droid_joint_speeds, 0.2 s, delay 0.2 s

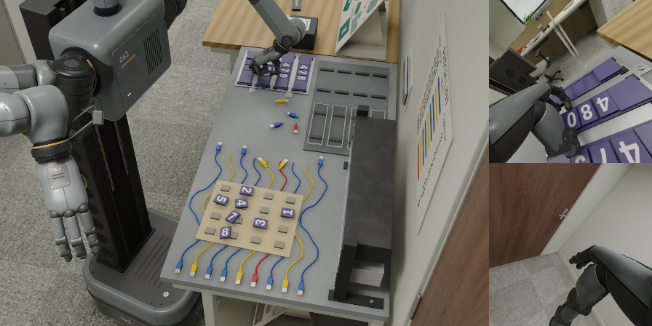R joints 83 144 -68 113 -84 76 -142, 359 -518 482, 0 0 -100, 71 -71 0, 96, tips 17 -13 122, 29 106 123, 6 107 125, -18 107 121. L joints -8 92 -37 95 105 -76 -161, 220 561 11, 6 0 -100, 90 43 5, 19, tips 16 -22 108, 26 -70 109, 6 -45 64, -13 -42 57. Torso joints 731. Base. Camera 902 -932 1296, -31 61 -73, 89 45 -1

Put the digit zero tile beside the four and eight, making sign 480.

[0.00, 0.00, 0.00, 0.00, 0.00, 0.00, 0.00, 0.00, 0.000, 0.000, 0.000, 0.000, 0.000, 0.000, 0.000, 0.000, 0.000, 0.000, 0.000, 0.000, -0.01, 0.02, 0.01, 0.02, 0.02, 0.00, 0.00, 0.81, -0.005, 0.023, 0.008, 0.003, -0.023, 0.008, 0.000, 0.000, 0.000, 0.000, 0.000, 0.000, 0.000, 0.000, 0.000, 0.00]
